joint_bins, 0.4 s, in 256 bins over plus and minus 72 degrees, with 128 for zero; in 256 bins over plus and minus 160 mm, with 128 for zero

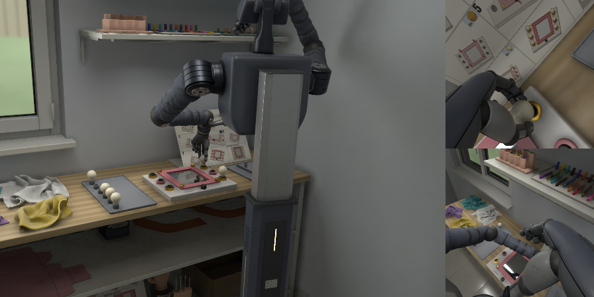R joints 104 28 -33 113 -68 97 -109, 288 -29 1459, -33 38 -87, 76 65 0, 96, tips 15 -12 123, 21 106 124, 4 106 125, -13 107 122, -28 104 102. L joints 54 17 -77 73 36 -70 62, 573 52 840, -25 0 -97, -97 -4 25, 31, tips 16 -22 124, 24 -68 125, 6 -69 125, -10 -41 57, -22 -41 52. Torso joints 799. Base. Camera -1414 618 1503, 91 -30 -28, -30 -95 5

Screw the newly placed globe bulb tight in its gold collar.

128 128 128 128 128 128 128 255 128 128 128 128 128 128 128 128 128 128 128 128 128 128 128 136 132 118 119 172 155 32 41 128 125 127 128 129 128 128 130 128 127 127 127 128 128 128 129 128 128 128
